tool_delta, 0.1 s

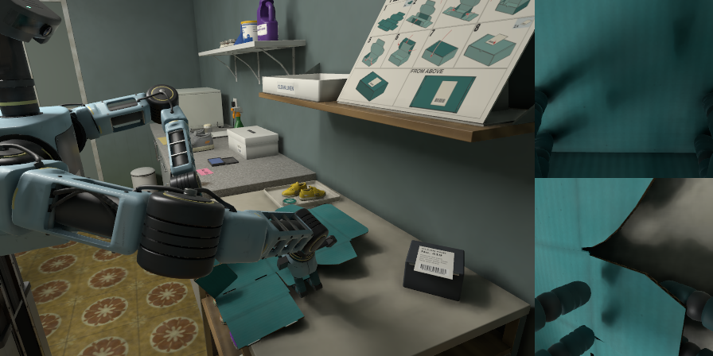R 50 496 707, -6 83 56, 41 53 -74, 41, tips 19 -29 113, 19 28 113, -19 29 113, -19 -29 113. L -178 508 825, 19 98 8, 38 0 -93, 112, tips 19 67 131, 19 -65 132, -19 -66 131, -19 66 131. Base. Camera 1403, -1 33 95, 100 4 0

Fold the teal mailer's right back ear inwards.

R501497503496490506501t500500500i500500500m500500500r500500500 L501500506500486500499t500500499i500501501m500504502r500497501
